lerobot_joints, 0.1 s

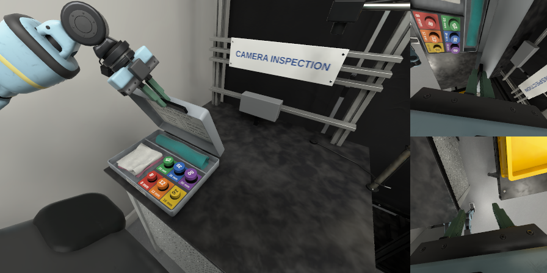R joints 137 66 -97 116 101 -95 50, 444 -325 174, 0 0 -100, 1 -100 0, 61. L joints 135 85 -79 112 109 -80 115, 469 387 281, 42 -39 -82, 89 0 46, 8. Torso joints 370. Base. Head 36 38. Camera 197 51 484, 64 46 -62, 59 -81 0
{"right_j1.pos": 137.5, "right_j2.pos": 65.6, "right_j3.pos": -96.6, "right_j4.pos": 116.2, "right_j5.pos": 101.0, "right_j6.pos": -95.3, "right_j7.pos": 50.3, "right_grip.pos": 55, "left_j1.pos": 135.0, "left_j2.pos": 85.1, "left_j3.pos": -78.8, "left_j4.pos": 112.3, "left_j5.pos": 109.5, "left_j6.pos": -79.7, "left_j7.pos": 115.2, "left_grip.pos": 7, "t1.pos": 370.1, "forward.pos": 0.0, "left.pos": 0.0, "turn_left.pos": 0.0, "pan.pos": 36.0, "tilt.pos": 38.0}

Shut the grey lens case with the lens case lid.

{"right_j1.pos": 137.5, "right_j2.pos": 65.6, "right_j3.pos": -96.6, "right_j4.pos": 116.3, "right_j5.pos": 101.0, "right_j6.pos": -95.4, "right_j7.pos": 50.4, "right_grip.pos": 55, "left_j1.pos": 133.1, "left_j2.pos": 93.4, "left_j3.pos": -78.9, "left_j4.pos": 119.1, "left_j5.pos": 111.2, "left_j6.pos": -72.2, "left_j7.pos": 110.4, "left_grip.pos": 8, "t1.pos": 370.1, "forward.pos": 0.0, "left.pos": 0.2, "turn_left.pos": 0.0, "pan.pos": 36.0, "tilt.pos": 38.0}
